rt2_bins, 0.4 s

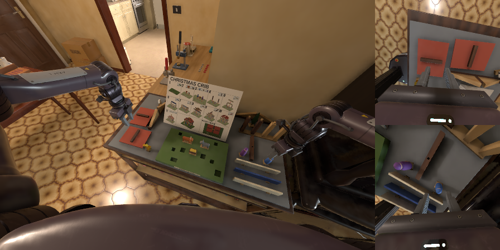R 412 -393 116, 0 0 -100, 41 -91 0, 43. L 544 359 144, 0 0 -100, 99 -17 0, 36. Base. Head 4 52. Camera 131 5 675, 61 5 -79, 7 -100 0

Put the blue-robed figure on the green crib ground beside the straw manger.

0 128 125 121 128 128 124 156 128 128 128 128 128 128 171 128 128 128 128 128
